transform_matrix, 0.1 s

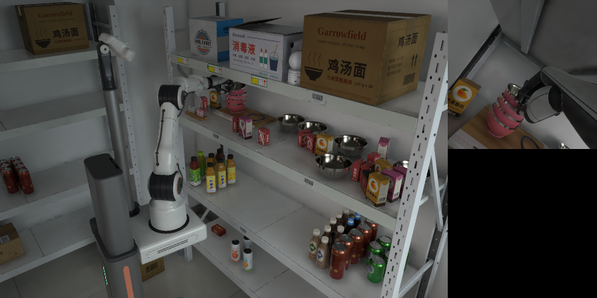R 698 541 159, 65 18 -74, 71 22 67, 3, tips 21 54 176, 34 79 178, 9 78 178, -15 61 80, -31 59 72. Camera -386 -1224 768, 46 78 -43, 85 -52 -3
matrix: -0.282 0.707 0.649 0.698 0.959 0.217 0.181 0.541 -0.013 0.674 -0.739 0.159; gripper: 0.003; thumb: 0.021 0.054 0.176; index: 0.034 0.079 0.178; middle: 0.009 0.078 0.178; ring: -0.015 0.061 0.080; little: -0.031 0.059 0.072

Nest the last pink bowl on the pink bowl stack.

matrix: -0.281 0.706 0.651 0.698 0.960 0.215 0.181 0.541 -0.012 0.675 -0.738 0.159; gripper: 0.000; ring: -0.014 0.060 0.079
